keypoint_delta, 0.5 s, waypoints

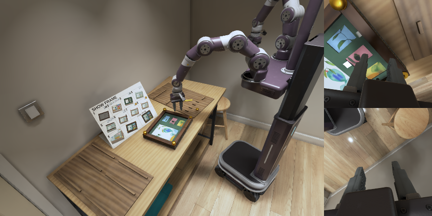R 682 553 1409, -1 100 0, -49 -1 87, 50. L 44 768 1003, -1 100 0, 98 1 18, 37. Base. Camera 870, -6 60 80, 100 9 0

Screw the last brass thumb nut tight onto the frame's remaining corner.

R501500501500501500501501500 L501499501 B502439500
